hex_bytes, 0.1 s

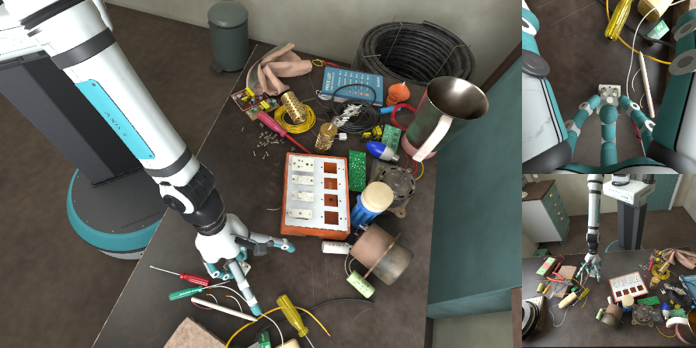R -32 664 146, 30 91 -29, -95 27 -16, 93, tips 0 -118 127, 111 -37 129, 14 19 150, 12 -17 93, -21 -7 150. Camera 723, 2 87 49, 100 -2 0

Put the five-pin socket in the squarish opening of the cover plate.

78387C7C46C87228376CB800800800800800800800800800800800800800800800
